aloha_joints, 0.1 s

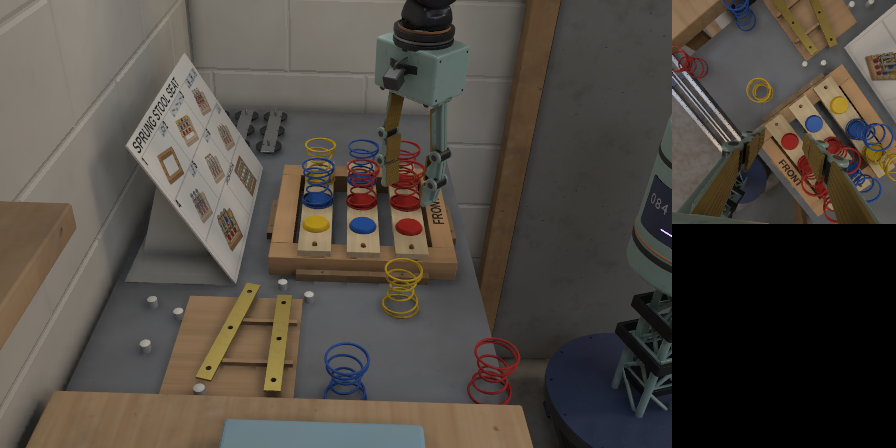R joints -3 33 110 -1 37 -24, 735 34 1026, -1 -1 -100, 46 -89 1, 74. Torso joints 171. Base. Camera 1137 931 1575, -24 -80 -55, -96 28 2
[-0.053, 0.582, 1.928, -0.016, 0.639, -0.414, 0.42, 0.171, 0.000, 0.000, 0.000]

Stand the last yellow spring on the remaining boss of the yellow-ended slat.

[-0.115, 0.610, 1.876, 0.005, 0.655, -0.370, 0.42, 0.171, 0.000, 0.000, 0.000]
